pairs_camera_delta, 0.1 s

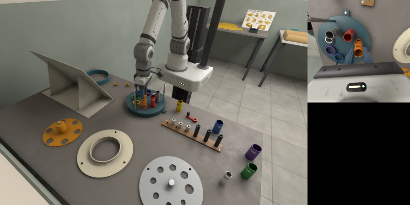R -53 -40 776, -4 78 63, -32 58 -74, 27. Base. Camera 578, 5 -77 -63

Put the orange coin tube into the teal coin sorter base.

position x=+0 y=+1 z=+1 grip=-27 | base forward=+0 left=+0 turn_left=+0.0
